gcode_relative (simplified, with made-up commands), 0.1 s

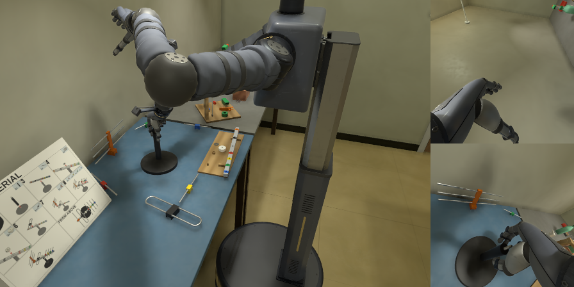R 515 75 141, 0 0 -100, 75 -66 0, 34, tips 15 21 124, 24 70 125, 6 71 125, -10 41 58, -22 41 53. L 547 165 545, 79 -11 -61, -26 84 -48, 96, tips 15 12 123, 21 -106 124, 4 -106 125, -13 -107 122, -28 -104 102. Camera -51 993 792, 27 -79 -55, -95 -32 0

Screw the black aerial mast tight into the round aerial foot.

T1 G91 G1 X0.4 Y0.2 Z-0.1 A0.1 B-0.1 C11.4 S37.3
T1 M100 (ring) 0.0 0.0 -1.0
